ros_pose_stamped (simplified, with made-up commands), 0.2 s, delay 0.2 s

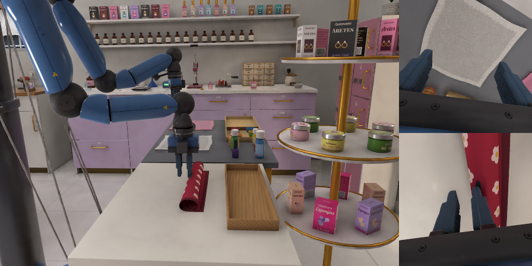R 474 -175 48, 0 0 -100, 96 -27 0, 21. L 510 301 196, 0 0 -100, 0 100 0, 94. Base. Camera 348 -1055 407, 19 95 -25, 98 -20 -2
right_pose: {position: {x: 0.4736, y: -0.1747, z: 0.0480}, orientation: {x: -0.798, y: -0.602, z: 0.001, w: 0.002}}
right_gripper: {position: 0.0214}
left_pose: {position: {x: 0.5101, y: 0.3008, z: 0.1963}, orientation: {x: 0.000, y: -1.000, z: 0.000, w: 0.000}}
left_gripper: {position: 0.0940}
base: {forward: 0.0000, left: 0.0000, turn_left: 0.000}

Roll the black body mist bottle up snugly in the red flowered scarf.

right_pose: {position: {x: 0.5198, y: -0.1879, z: 0.0504}, orientation: {x: -0.798, y: -0.602, z: -0.001, w: 0.001}}
right_gripper: {position: 0.0223}
left_pose: {position: {x: 0.5104, y: 0.3008, z: 0.1962}, orientation: {x: 0.000, y: -1.000, z: 0.000, w: 0.000}}
base: {forward: 0.0001, left: 0.0001, turn_left: 0.000}
